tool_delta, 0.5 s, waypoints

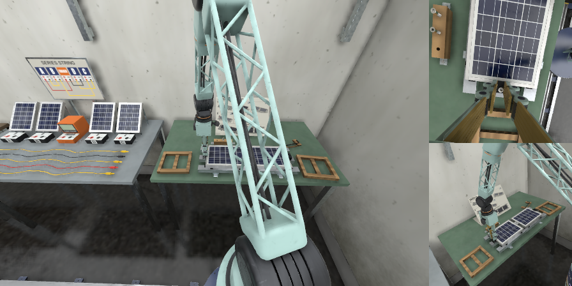R -58 692 741, 0 100 -2, -3 -2 -100, 17. Base. Camera 1605, 0 64 76, 100 0 0

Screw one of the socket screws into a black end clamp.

R486510499502500500498 B500500500
